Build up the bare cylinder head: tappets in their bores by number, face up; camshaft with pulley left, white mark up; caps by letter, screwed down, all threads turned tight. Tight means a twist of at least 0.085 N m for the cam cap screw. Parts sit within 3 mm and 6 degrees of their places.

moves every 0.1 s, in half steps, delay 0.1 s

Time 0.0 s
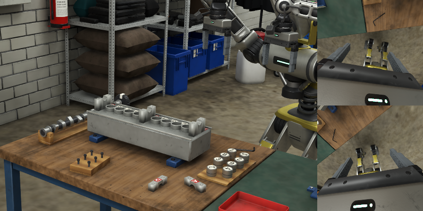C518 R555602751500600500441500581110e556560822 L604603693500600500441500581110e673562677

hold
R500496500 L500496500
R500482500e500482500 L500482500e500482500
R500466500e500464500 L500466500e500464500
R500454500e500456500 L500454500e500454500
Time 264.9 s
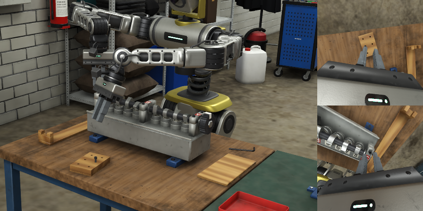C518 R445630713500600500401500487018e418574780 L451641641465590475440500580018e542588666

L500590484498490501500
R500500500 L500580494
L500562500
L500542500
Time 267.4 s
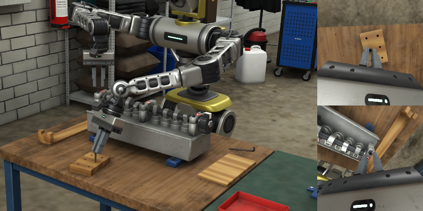C518 R445630712500600500401500487018e419574779 L451661639466590472436500577009e541598667

L519408526502522496500
L530410542503530495500
L542416556503536495500e557456486
L551428567502540496500e565462487
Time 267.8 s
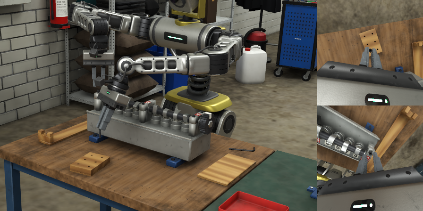C518 R445630712500600500401500487018e419574779 L456644644465591478448500585009e547591664

L558440574502540496500e568472490
L560448580503538497500e563478494
L562452583502538499500
L565460586503540500500
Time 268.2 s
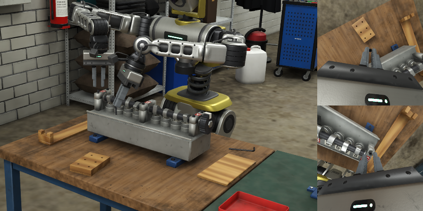C518 R445630712500600500401500487018e419574779 L469628662461592491477500597009e564583662

L568470587503540500500
L568482590501540502500
L569492591500540503500e560500507
L566498588501538504500e559504508
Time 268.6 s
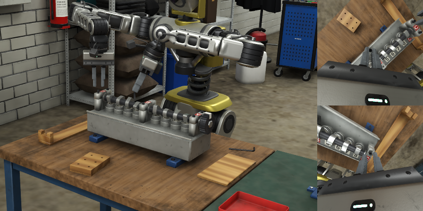C518 R445630712500600500401500487018e419574779 L482622678459591501503500600009e574583662

L561504579503534503500e552504509
L541516555503522503500e536512506
L519526529501510502500e515514503
L506520510
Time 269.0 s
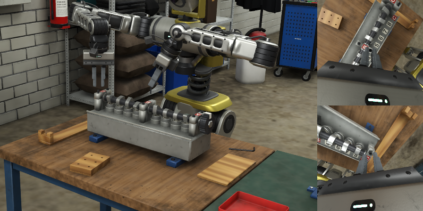C518 R445630712500600500401500487018e419574779 L495623694458590511526500597009e585584663

L501508502502502499500
hold
L500500500
L500500500
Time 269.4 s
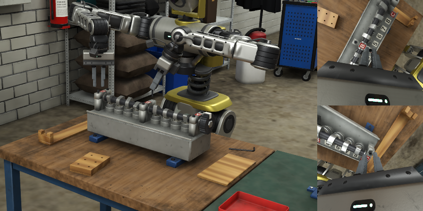C518 R445630712500600500401500487018e419574779 L495626695459590513528499596009e585586664

L499508498
L500514497
L500516497
L500514497
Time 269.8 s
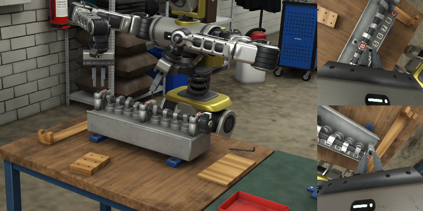C518 R445630712500600500401500487018e419574779 L495628694459590513528500596009e586587664

L500514500
L500512500
L500508500
hold
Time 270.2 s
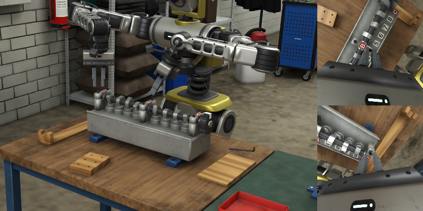C518 R445630712500600500401500487018e419574779 L495630694459590513528499596009e586588664

hold
hold
L500508500
L500518500
L500524500
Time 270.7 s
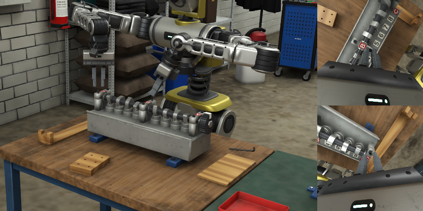C518 R445630712500600500401500487018e419574779 L495632694459590513528500596009e586588663

L500522500
L500512500
L500504500500500500510
hold
